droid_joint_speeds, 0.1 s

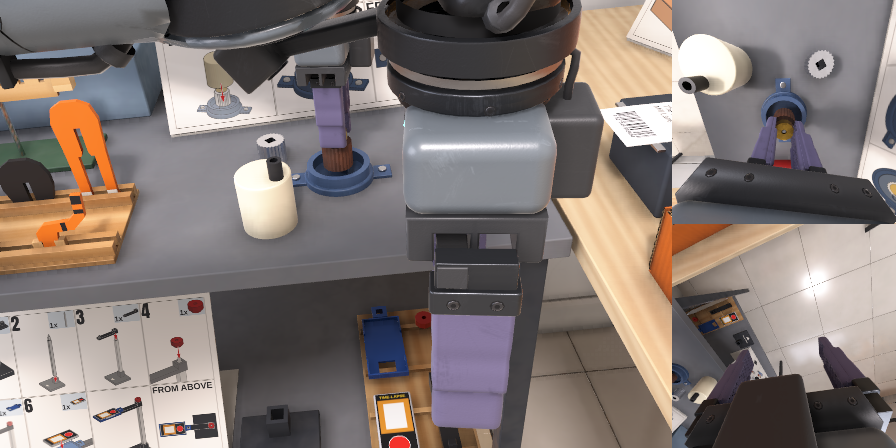R joints 17 -4 -14 82 2 -99 12, 519 -129 179, 0 0 -100, 0 -100 0, 94. L joints -1 -5 0 86 43 -83 -46, 399 268 63, 0 0 -100, 4 100 0, 23. Torso joints 634. Base. Camera 503 -359 409, -14 79 -60, 99 12 -8

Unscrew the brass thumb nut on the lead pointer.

[0.00, 0.00, 0.00, 0.00, 0.00, 0.00, 0.00, 0.00, 0.19, -0.21, 0.15, -0.18, 0.88, 0.17, 1.06, 1.00, 0.000, 0.000, 0.000, 0.00]
